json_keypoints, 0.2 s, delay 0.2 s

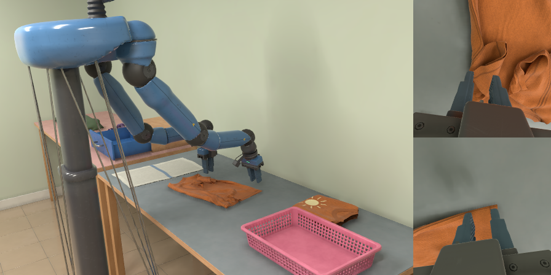R 669 -87 61, 25 5 -97, 21 -98 0, 27. L 562 159 66, 0 0 -100, -98 -21 0, 26. Base. Camera -481 -1525 759, 51 82 -25, 84 -54 -6
{"right": {"points": [639.6, -93.1, 177.0, 664.2, -64.2, 60.8, 674.2, -109.9, 61.0]}, "left": {"points": [561.6, 159.6, 186.0, 539.1, 154.6, 66.0, 584.6, 164.2, 66.1]}, "base": [0.0, 0.0, 0.000]}

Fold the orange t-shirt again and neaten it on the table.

{"right": {"points": [641.2, -93.9, 146.8, 667.1, -64.2, 31.1, 676.7, -109.9, 30.9]}, "left": {"points": [556.0, 162.8, 158.8, 533.5, 157.7, 38.7, 579.0, 167.4, 38.8]}, "base": [0.1, 0.2, 0.000]}
